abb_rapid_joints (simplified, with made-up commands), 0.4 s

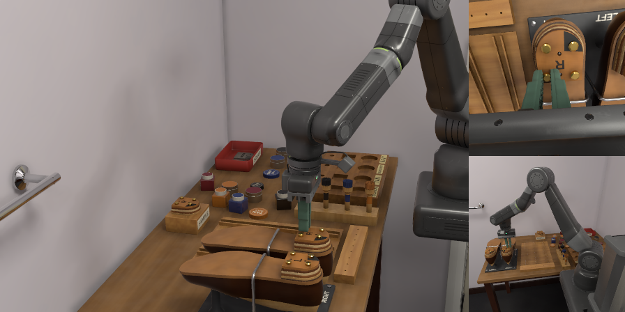R joints -61 43 76 0 60 61, 379 450 172, 0 0 -100, 0 100 0, 9. Torso joints 489. Base. Camera 128 1652 783, 30 -89 -35, -95 -30 -4
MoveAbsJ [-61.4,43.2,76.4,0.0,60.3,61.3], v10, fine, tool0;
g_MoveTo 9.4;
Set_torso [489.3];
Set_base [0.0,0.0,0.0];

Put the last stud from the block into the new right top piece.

MoveAbsJ [-61.4,43.2,76.4,0.0,60.4,61.3], v10, fine, tool0;
g_MoveTo 24.4;
